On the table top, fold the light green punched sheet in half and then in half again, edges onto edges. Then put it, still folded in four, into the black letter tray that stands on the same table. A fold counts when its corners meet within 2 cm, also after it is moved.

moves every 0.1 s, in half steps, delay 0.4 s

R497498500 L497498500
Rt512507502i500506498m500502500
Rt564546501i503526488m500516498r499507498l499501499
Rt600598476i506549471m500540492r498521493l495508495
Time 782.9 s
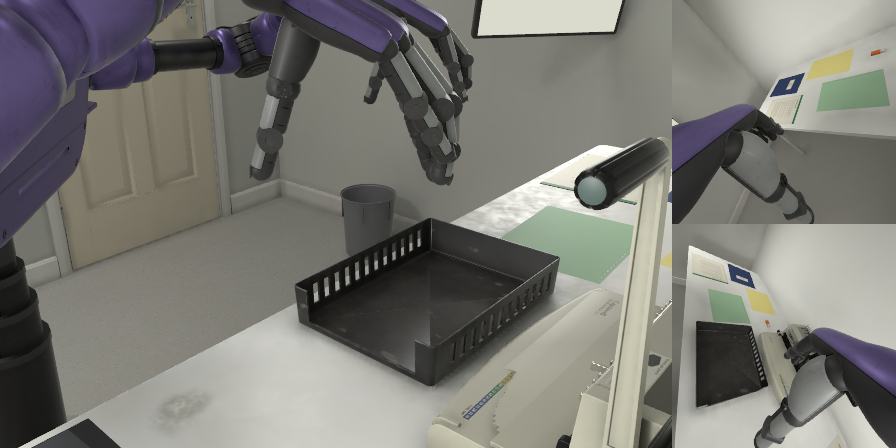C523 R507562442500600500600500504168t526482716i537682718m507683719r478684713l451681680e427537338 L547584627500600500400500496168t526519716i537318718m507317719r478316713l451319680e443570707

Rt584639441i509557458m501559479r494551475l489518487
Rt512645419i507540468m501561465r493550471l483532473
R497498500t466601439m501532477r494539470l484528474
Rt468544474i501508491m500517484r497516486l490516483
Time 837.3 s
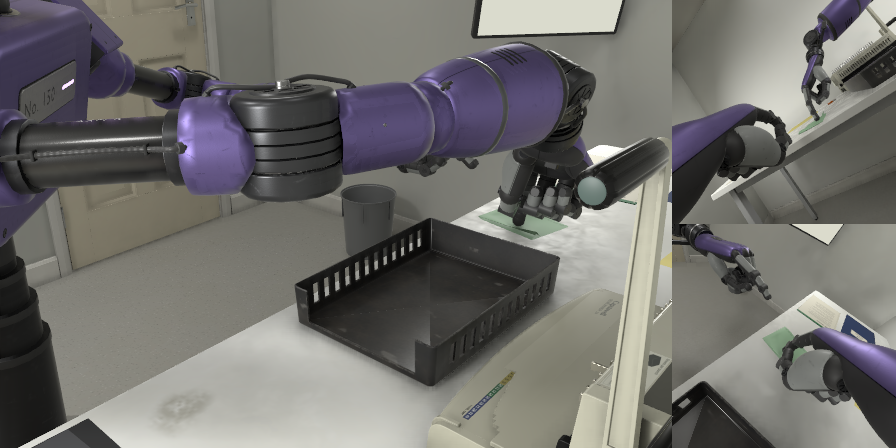C523 R584631537481598500551509586000t557636665i551693713m509570612r483566602l461566595e486552434 L562636623557573462439568540000t558364665i550308712m509430612r483434602l462434595e397603729

Ri499499500 Lt499509511i499501501m500501505
Lt496536534i496504503m500503532r500499502l500500501
Lt485598555i493505504m500462587r500500503l501500502
Ri499498500 Lt478636538i493512506m501407596r500498508l501499505
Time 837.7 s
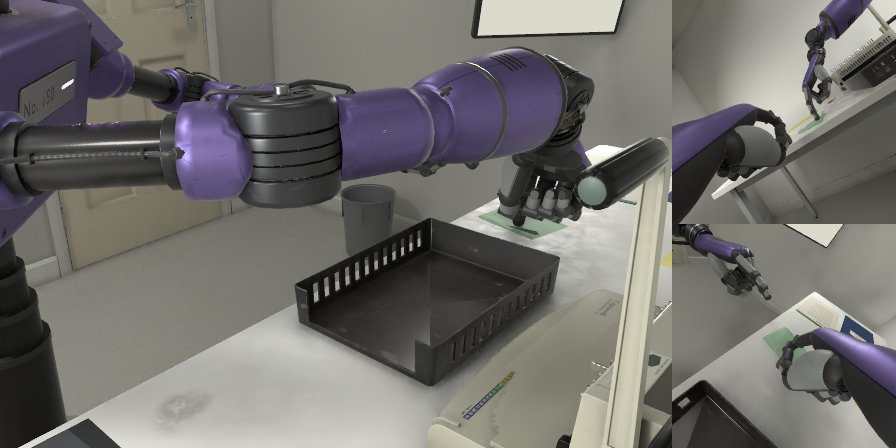C523 R584631537482598501551508586000t557636665i551693712m509570612r483566602l461566595e486553432 L562636623557573463438568540000t558364665i550308712m509430612r483434602l462434595e397604728

Lt478599515m502392562l502499504
Lt483552496i498503502l501498507
Lt491521495m501471500r500499503
Lm500490499r500499503l501499502
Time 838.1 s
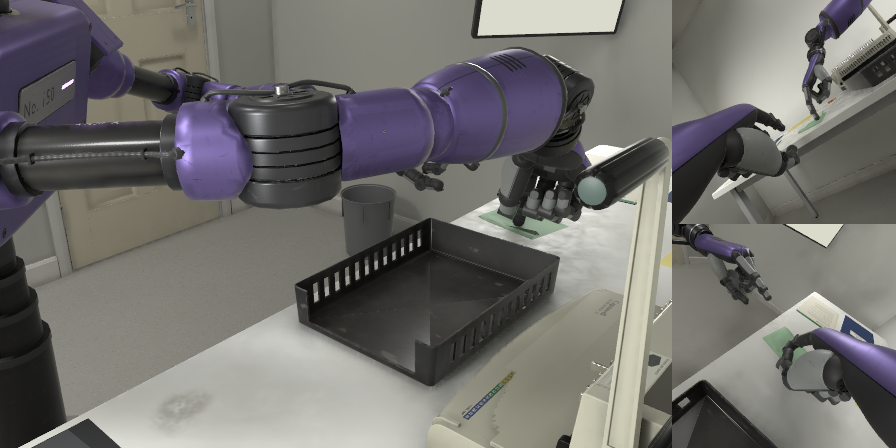C523 R584631537482598501551508586000t557636665i551693712m509570612r483566602l461566595e486553432 L562636623557574463438568540043t548432716i545312716m509415683r483434605l462434597e397604728

Ll501499501
Ri500498501 Lr500499502
Lr500498502
Lt499498500i500499499m500504500r500498502
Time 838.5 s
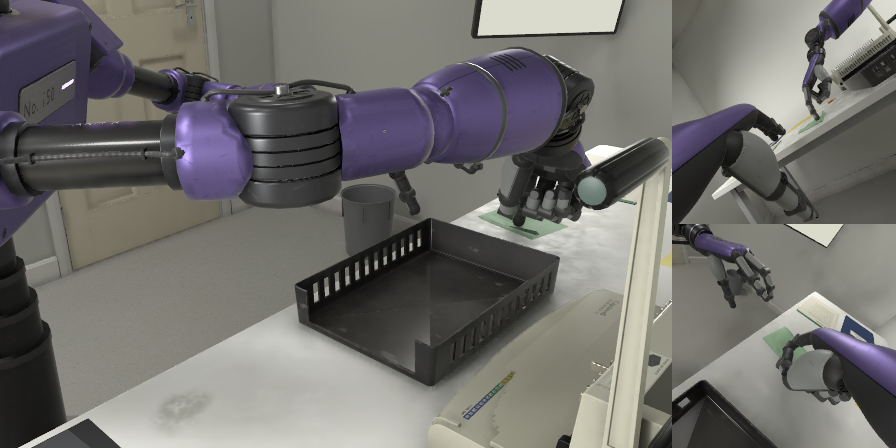C523 R584632537482598501551508586000t557636665i550693712m509570612r483566602l461566595e486553432 L562636623557574463438568540168t527515717i541322720m511320719r483432612l463432604e397604728

R491500507497494500500i499498502 L494498495499500498500t499489501i500508499m500512500
R484500518497490500500 L488498491496500495500t500485501m500513500
R478500524496488501500 L487500490495498491500t500486500i501505498m500513500
R478500524496488501500 L489502489495498491500t500488500i501508499m500513500
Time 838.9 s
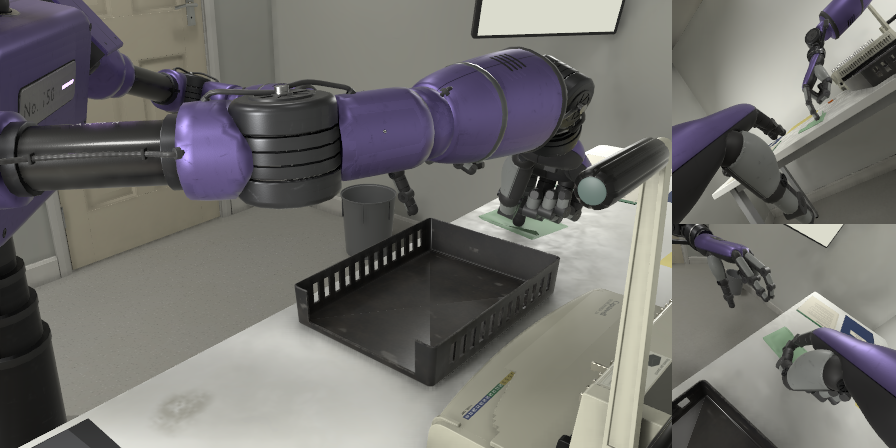C523 R584632537482598501551508586000t557636665i551692712m509570612r483566602l461566595e486553432 L562636623557574463438568540168t527518716i541323720m511317719r483430615l463432605e397604728

R480502523497488502500e504516573 L489504486495500494500t500486500i500512500m500513500
R480502523498488501500i501499500 L489500486495500494500t500485500i500512500m500512500
R478502524497486500500 L490500487495500494500t500487500i500512500m500512500
R478500524496488501500 L489504486494500492500t500489500i500512500m500512500
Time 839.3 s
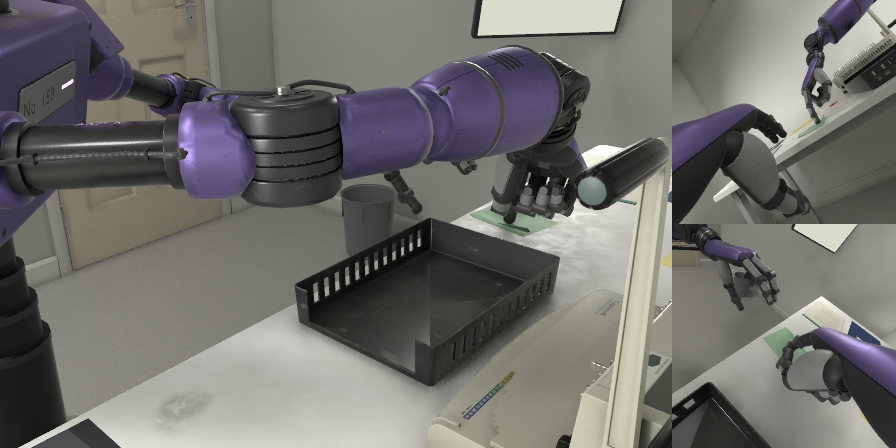C523 R581631541482598500545508589000t557636665i550692713m509570612r483566602l461566595e486553434 L561636622560570461441571538142t527501717i542332719m511333719r483429615l463432605e394608727

R478500524497488502500i500500499 L490500487494500492500t500490500i500512500m500512500
R480502526498488501500 L490502487497500492500t500490500i500512500m500512500
R485500517497492500500 L492502486495500494500t500491500i500512500m500512500
L490502487495500494500t500491500i500512500m500512500
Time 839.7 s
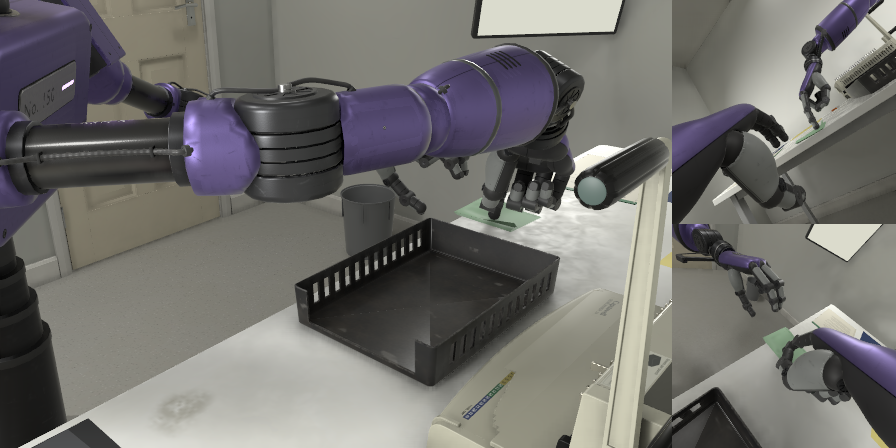C523 R577631546483599498536508593000t557636665i550691713m509570612r483566602l461566595e487554439 L560635620564565459445576535108t526484717i542349719m511350719r483429615l463432605e391615725

L491500489495500494500t500491500i500512500m500512500
L492500486494500492500t500491500i500512500m500512500
Ri500500501 L493500488495500491500t500491500i500512500m500512500
L491502489497500492500t500491500i500512500m500512500
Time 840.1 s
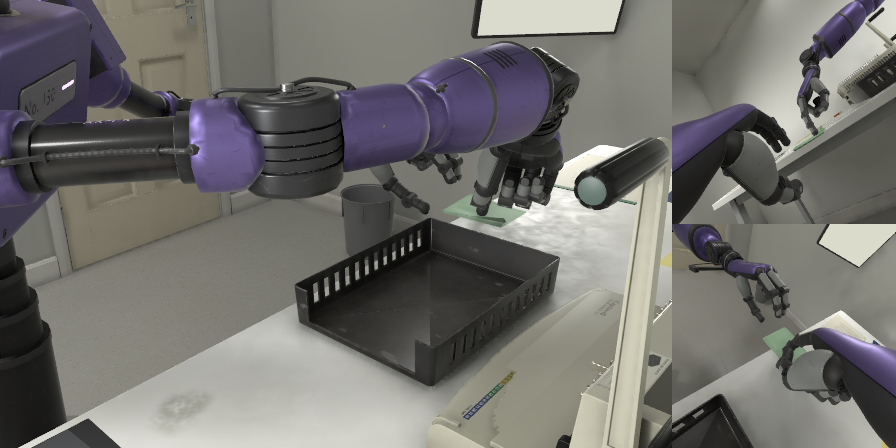C523 R575631550483598496530509595000t557636665i550692712m509570612r483566602l461566595e487554444 L558636617567560457450580532079t526471717i542365719m511366719r483429615l463432605e389621723

L493500488495500494500t500491500i500511500m500510500
L493500488496500495500t500490500i500505500m500505500
L493502488496500495500t499500500i500501500m501500500
L493500488495500494500t500496499i499504499m500504499r500500498l500500498
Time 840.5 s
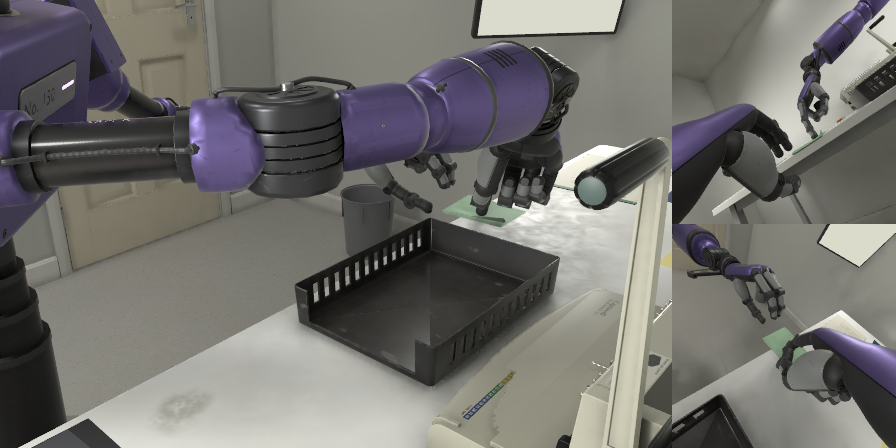C523 R575631550483598496530509595000t557636665i550692712m509570612r483566602l461566595e487554444 L557636615571554455455584529052t526460718i542381719m511382719r483429615l463432605e387626721

L495500486495500494500t500498500i500502500m500501500r499500500l500500499
L496500485495500494500t500496500i500501500r500500501l501500500
L496500485495500494500t500497501l501500501
L496502488496500495500t500495499i500502499m500502499r500500499l501500500
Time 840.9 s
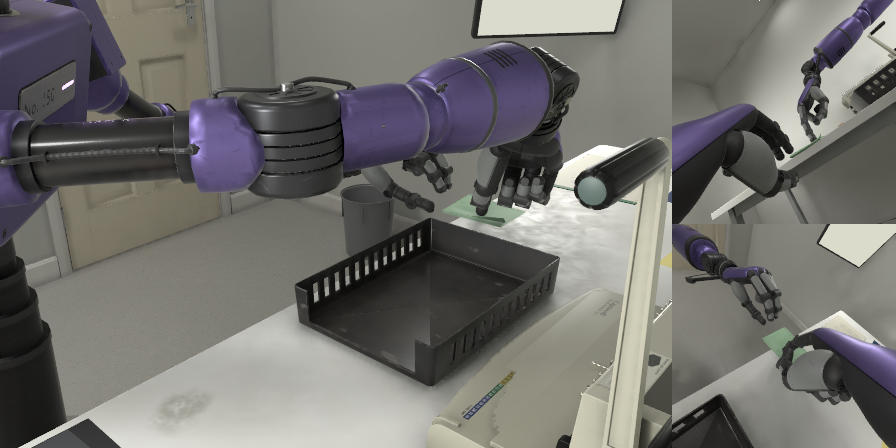C523 R575631550483598497530509595000t557636665i551692713m509570612r483566602l461566595e487554444 L556636612573549453459587527038t526453718i542388719m511389719r483429615l463432605e386629718

L496502488495500494500t501488497i499506498m500506498r500500495l500500496
L496500485495500494500t500499500i500499500m500499500r499500500l500500501
L496500485497500492500m500497501r500500502l500500501
Ri500500499 L497498487497500492500
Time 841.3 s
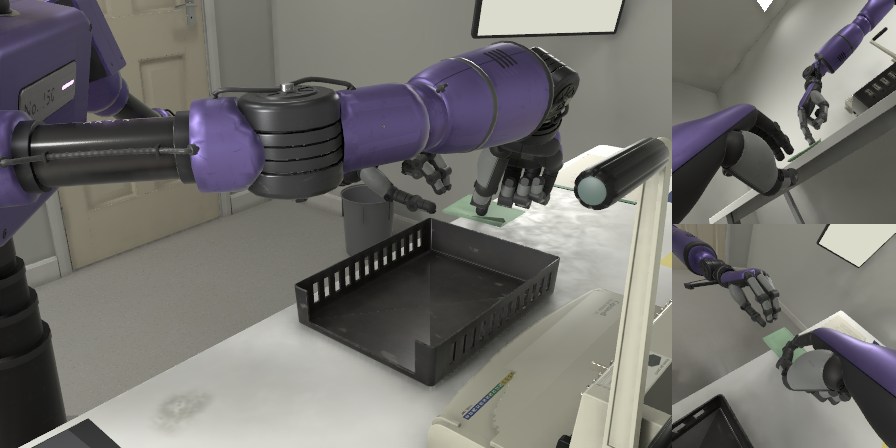C523 R575631550483598497530508595000t557636665i551692713m509570612r483566602l461566595e487554444 L556636610576543452463590523031t527448718i541390719m511390719r483430616l463432604e385633716

L497500487496500495500
L499500486496500495500
L499500486495500494500
L499500488495500494500
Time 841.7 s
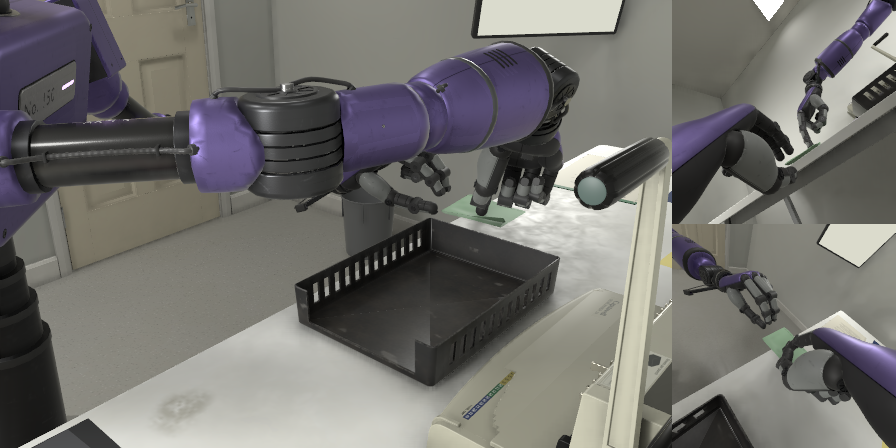C523 R575631550483598497530508595000t557636665i551692713m509570612r483566602l461566595e487554444 L556636607578538450468593521028t527445717i541391719m511390719r483430615l463432604e386637713

Ri499499501 L498500491
hold
hold
hold
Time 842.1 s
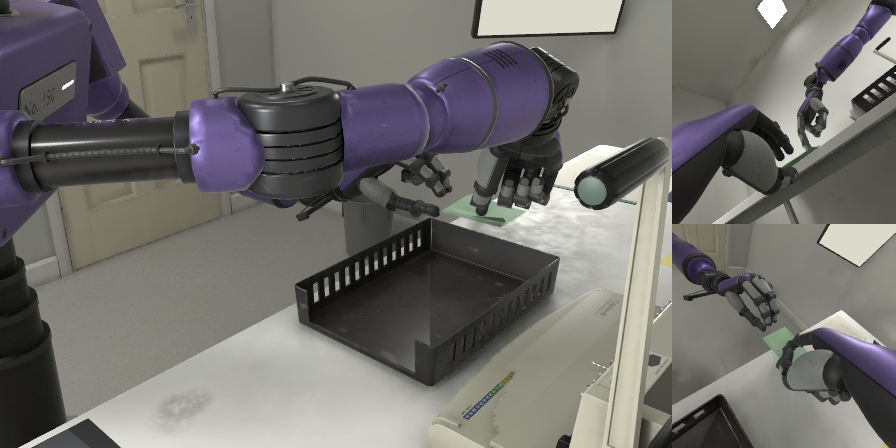C523 R575631550483598496530509595000t557636665i551693711m509570612r483566602l461566595e487554444 L556636604580532449473595517029t527446718i541390719m511390719r483430615l463432604e386640710

hold
Ri500499501
L502498496
L513498487
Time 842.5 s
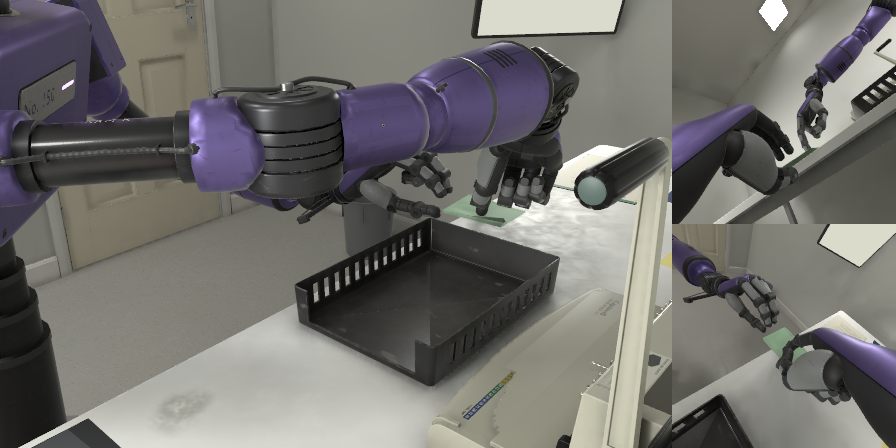C523 R575631550483598496530509595000t557636665i550692712m509570612r483566602l461566595e487554444 L556636603580531449474595517029t527446718i541390719m511390719r483430615l463432604e387641709

L520498480
Ri500499500 L521496478500500500500
L521496478
L521496478
L520498480500500500500
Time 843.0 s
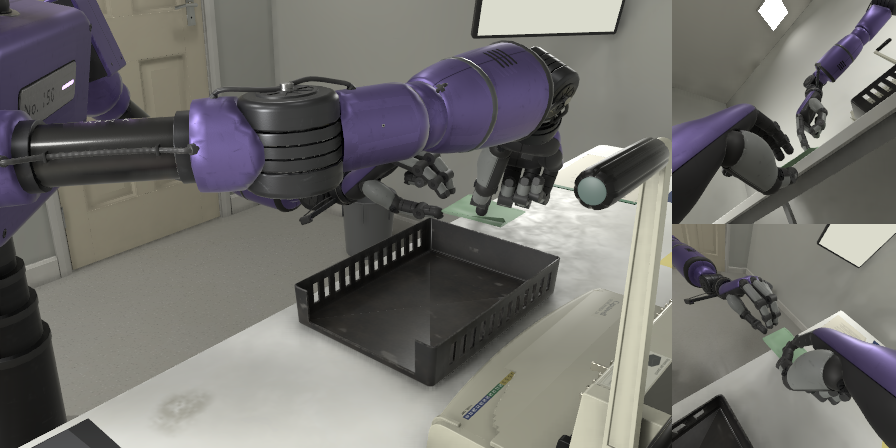C523 R575631550483598497530508595000t557636665i550692713m509570612r483566602l461566595e487554444 L559636601580531449474595517029t527446718i541390719m511390719r483430615l463432604e389641708

L520494480
L516496485
L507498492
hold
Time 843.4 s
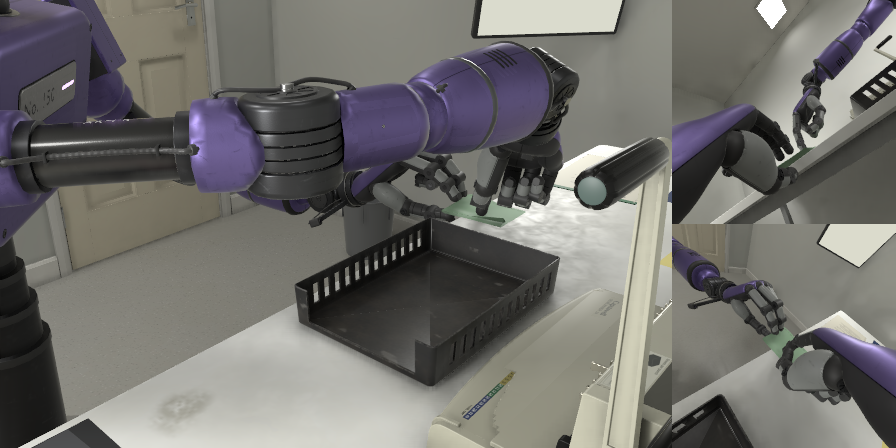C523 R575631550483598497530508595000t557636665i550692712m509570612r483566602l461566595e487554444 L564636596580531448474595517029t527446718i541390719m511390719r483430615l463432604e394643704

hold
hold
Lt500497500i500502500m500503500
Lt500495500i500503500m500504500
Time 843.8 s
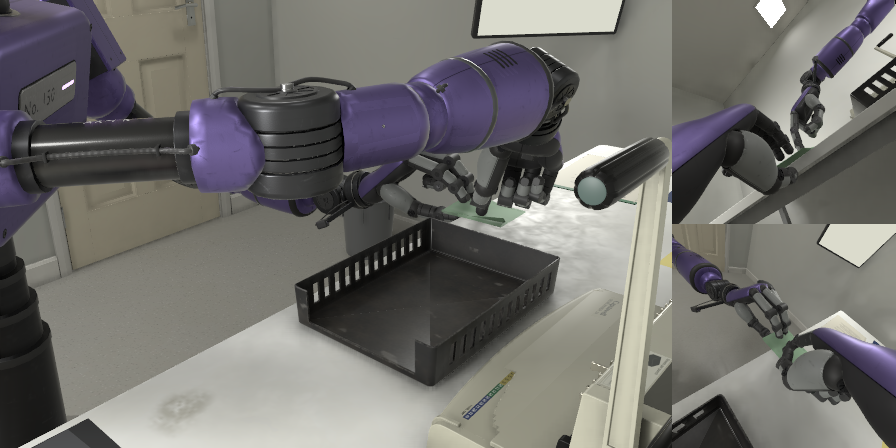C523 R575631550483598497530508595000t557636665i550692712m509570612r483566602l461566595e487554444 L567636594580531448474595517029t527446718i541390719m511390719r483430615l463432604e398644701

Li500504500m500504500
Lt500496500i500504500m500504500
Lt500496500i500504500m500504500
Li500504500m500504500
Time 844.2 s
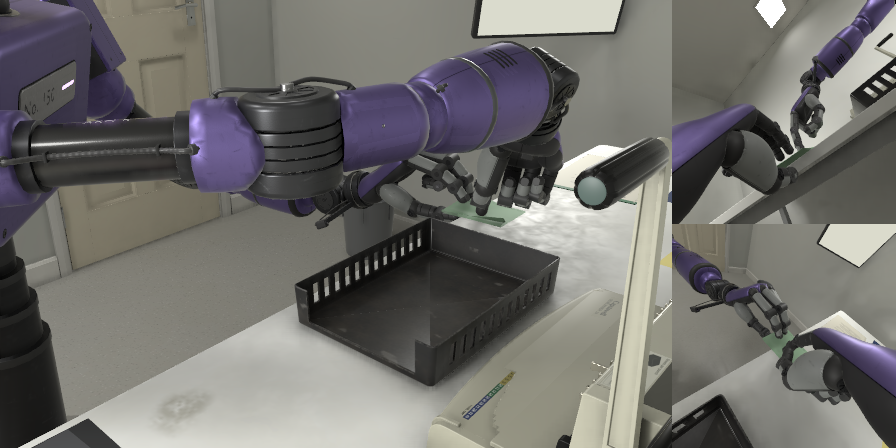C523 R575631550483598497530509595000t557636665i550692712m509570612r483566602l461566595e487554444 L567636594580531448474595517027t527444718i541391719m511392719r483430615l463432604e398645701

Lt499496500i500504500m500504500
Lt499496500i500504500m500504500
Lt500496500i500504500m500504500
Lt500496500i500504500m500505500
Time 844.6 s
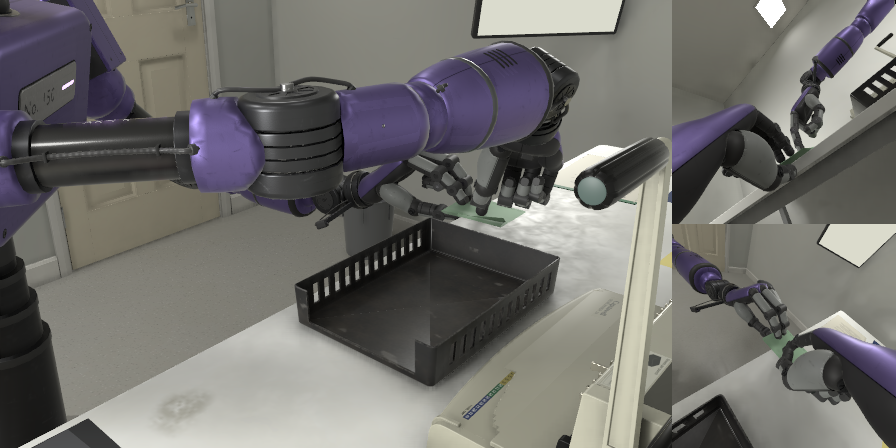C523 R575631550483598497530509595000t557636665i550692712m509570612r483566602l461566595e487554444 L567636594580531448474595517016t527439718i541396719m511397719r483430615l463432604e398645701

Lt500496500i500504500m500505500
Lt500496500i500504500m500505500
Lt500495500i500505500m500505500
Lt500495500i500505500m500506500
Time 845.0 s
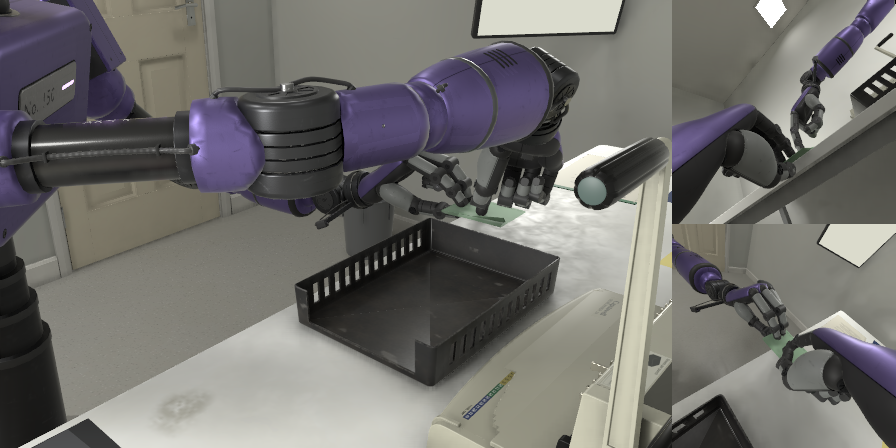C523 R575631550483598497530509595000t557636665i550692712m509570612r483566602l461566595e487554444 L567636594580531448474595517006t526434718i541401719m511402719r483430615l463432604e398645701

Lt500494500i500506500m500507499
Ri499500500 Lt500498499i499507499
Lt500492497i499504498m500506497
L499498498t501486496i498506498m499508496r500499496l501499496
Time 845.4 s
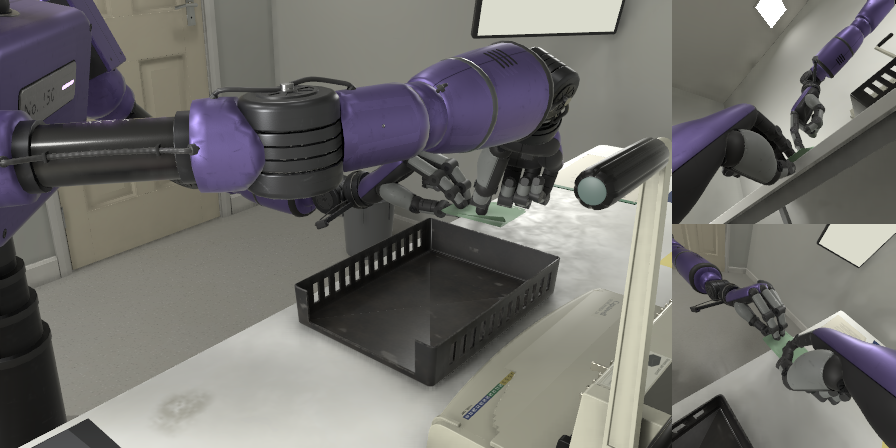C523 R575631550483598497530509595000t557636665i550692712m509570612r483566602l461566595e487554444 L567636594580531448474595517000t526431718i542405720m511406720r483430615l463432604e398644701

Ri500499500 Lt501482495i498507497m499509495r500500495
Lr500500495l501499496
Lr500500495l501499496
Lr500499495l501499496
